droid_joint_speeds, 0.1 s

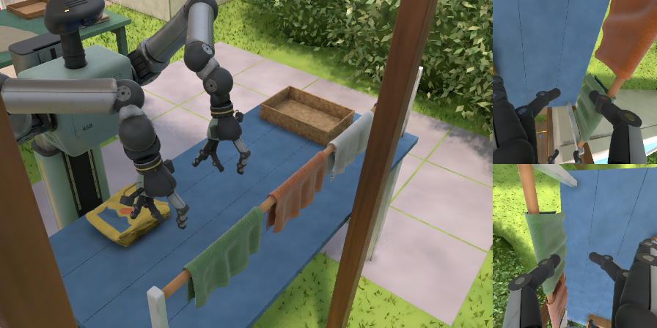R joints 137 25 -126 79 -71 35 -45, 650 -205 1140, 25 7 -96, -96 -10 -26, 45, tips 0 -33 145, 23 98 133, 0 30 147, -23 97 134. L joints 138 12 -123 85 -59 35 -7, 624 45 1133, 28 -12 -95, 95 14 27, 44, tips 0 32 145, 23 -102 129, 0 -30 146, -23 -101 131. Torso joints 665. Base. Camera 1248 -726 1908, -47 64 -61, 79 61 3

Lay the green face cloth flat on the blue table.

[-0.13, -0.09, -0.08, -0.44, 0.10, -0.02, -0.10, 0.64, 0.000, 0.000, 0.000, 0.000, 0.000, 0.000, 0.000, 0.000, 0.000, 0.000, 0.000, 0.000, -0.24, -0.36, -0.13, -0.76, 0.14, 0.16, -0.37, 0.64, 0.000, 0.000, 0.000, 0.000, 0.000, 0.000, 0.000, 0.000, 0.000, 0.000, 0.000, 0.000, 0.000, 0.000, 0.000, 0.00]
